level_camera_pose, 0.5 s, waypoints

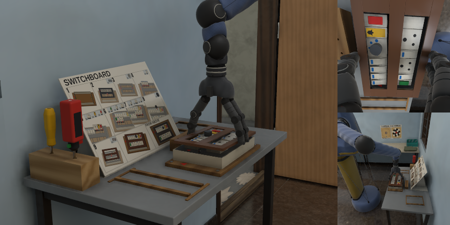R 140 391 1352, 1 100 -1, 84 -1 -54, 152, tips 0 -89 177, 15 88 179, -15 89 178. Camera 467, 0 23 97, 100 2 0
R535598588501600499584499446152t500500500i500500500m500500500

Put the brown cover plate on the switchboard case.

R534601589502600500585498447140t500529507i500478506m500477507
